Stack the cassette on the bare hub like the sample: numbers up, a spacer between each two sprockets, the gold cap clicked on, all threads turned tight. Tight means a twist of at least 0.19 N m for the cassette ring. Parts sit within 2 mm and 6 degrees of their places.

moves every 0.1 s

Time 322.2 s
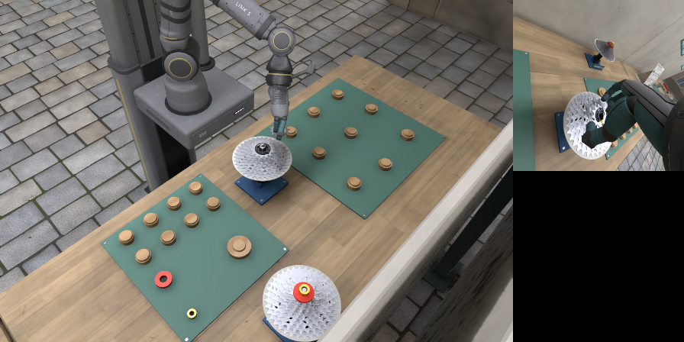C550 R516679432501600500485500401029t513512591i513570591m505538556e453604494

R467505479500513501500
R478514486500509501500
R488518492
R494519496
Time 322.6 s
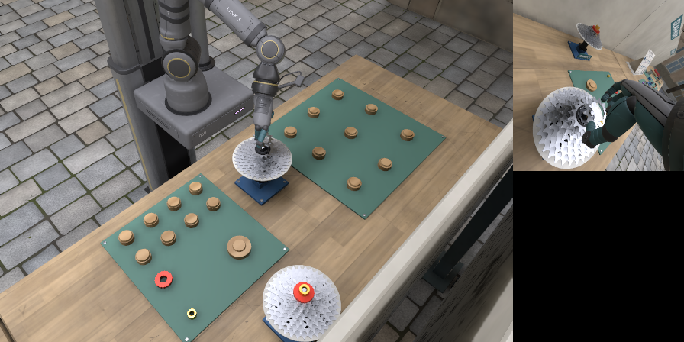C550 R507682426500600500473500404029t513512591i513570591m505538556e452604493

R498517498
R500515499
R500510499
hold
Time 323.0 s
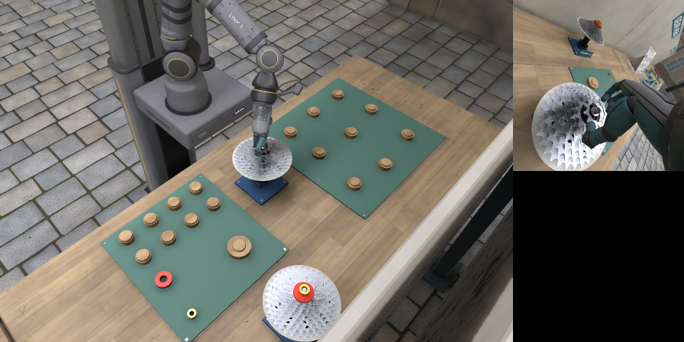C550 R506687426500600500472500404029t513512591i513570591m505538556e455604493

R500502500
hold
hold
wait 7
R501501498504499498500
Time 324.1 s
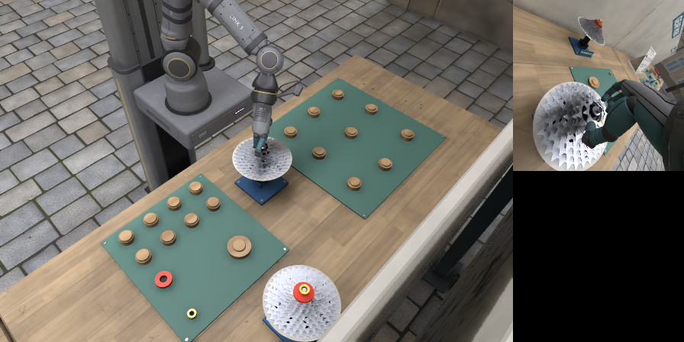C550 R506687426500600500473500404029t513512591i513570591m505538556e455604493

R502501498508499497500
R501502498508499497500
R501502498506499498500
R500502499
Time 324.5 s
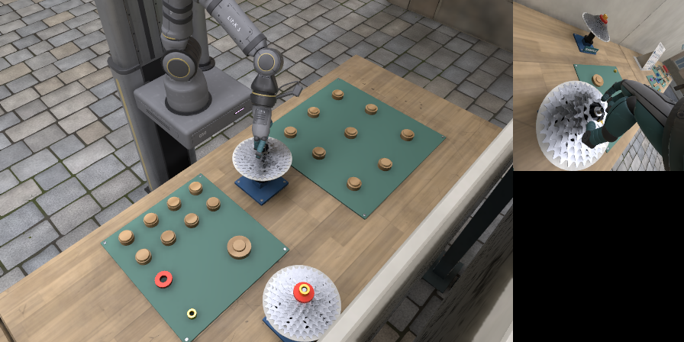C550 R507688426503600508474508404029t513512591i513570591m505538556e456604493

R500501500502500499500
hold
R500500501499500500500
R500501501496500501500t499503499i501495499
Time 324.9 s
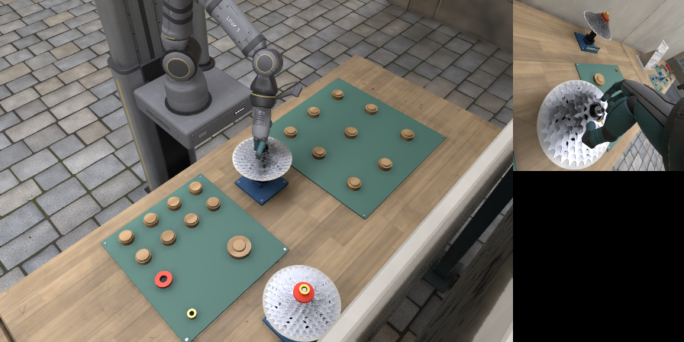C550 R507688426503600509474509404029t513512591i513570591m505538556e455604493

R501501501494500502500
R501501500493500502500
R501501500493500502500
R500501500495500501500
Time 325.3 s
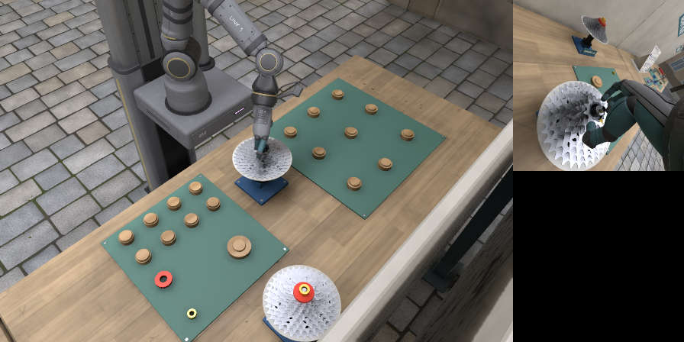C550 R507689426501600502474502404029t513512591i513570591m505538556e456604493

hold
hold
hold
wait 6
Rt499501500i500497500
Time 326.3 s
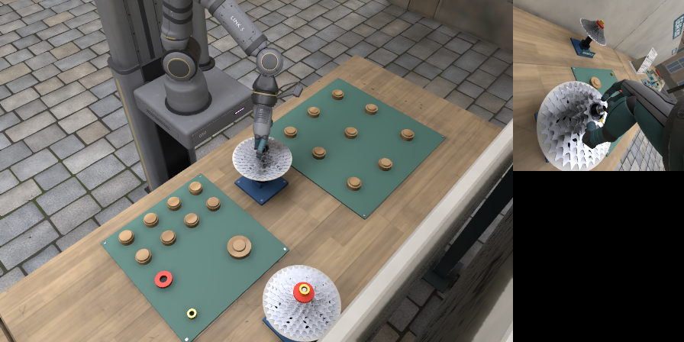C550 R507689426501600499474500404029t513512591i513570591m505538556e455604493

Rt500501500i500499500
Rt500499500i500501501
Rt500499500i500502502
hold
Rt500499500
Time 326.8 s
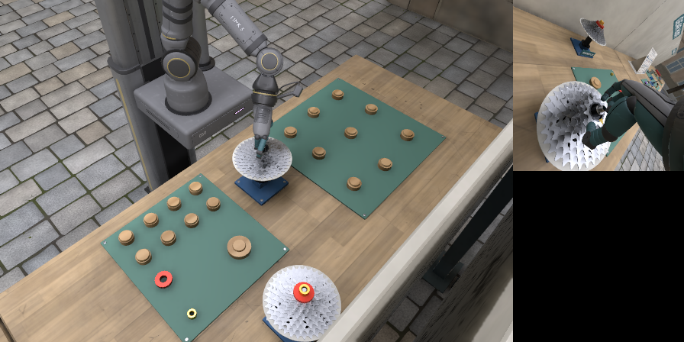C550 R507689426501600499474500404031t513511591i513572593m505538556e455604493

hold
hold
R499493498
R497487496
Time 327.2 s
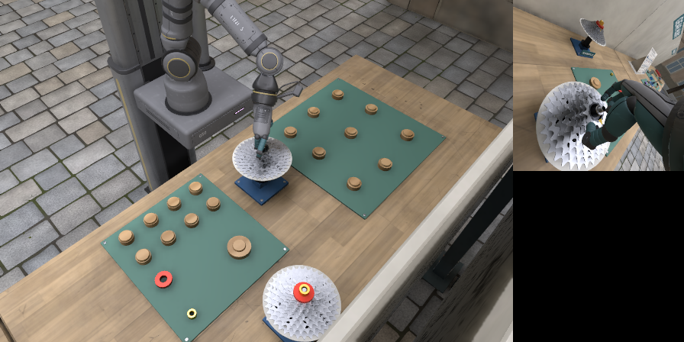C550 R507688426501600499474500403032t513510591i513572593m505538556e455604493

R491480488500501500500t500498501i500499500m500500501
R484477480i500498499m500499504
R475480468500502500500
R468486458500503500500t500499500m500500504
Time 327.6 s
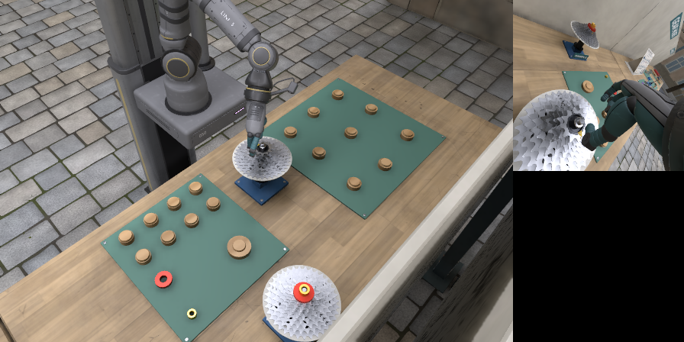C550 R502681419501600499472500404032t513509592i513571593m505537559e451604493

R462495451500504501500m500500503
R460502447500504501500m500500503
R459508447500504500500
R458511447500503500500
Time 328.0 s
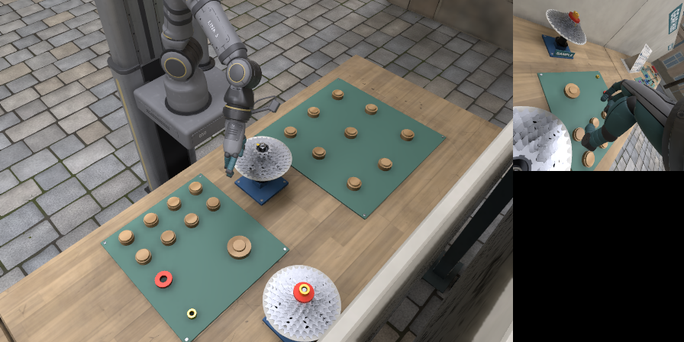C550 R489682403500600500468500405032t513508592i513570592m505537562e455605491

R458514447499503500500
R459516447499504500500
R460519447499504500500
R460521448499504500500
